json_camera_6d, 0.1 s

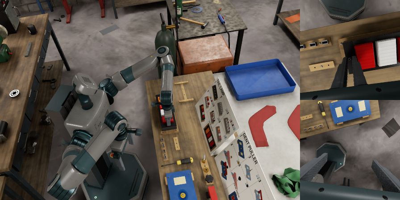R -108 257 1258, 10 66 75, -26 74 -62, 128. L 124 152 1799, 11 66 75, -8 -74 66, 13. Base. Camera 1541, -11 -66 -75
{"right": {"position": [-0.108, 0.257, 1.258], "rotation": [0.959, 0.132, -0.251, -0.264, 0.741, -0.618], "gripper": 0.128}, "left": {"position": [0.124, 0.152, 1.799], "rotation": [-0.991, 0.129, 0.029, -0.077, -0.743, 0.665], "gripper": 0.013}, "base": [0.000, 0.000, 0.000]}

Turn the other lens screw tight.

{"right": {"position": [-0.108, 0.257, 1.258], "rotation": [0.959, 0.133, -0.250, -0.264, 0.741, -0.618], "gripper": 0.128}, "left": {"position": [0.124, 0.152, 1.799], "rotation": [-0.779, 0.521, -0.349, -0.618, -0.545, 0.566], "gripper": 0.013}, "base": [0.000, 0.000, 0.000]}
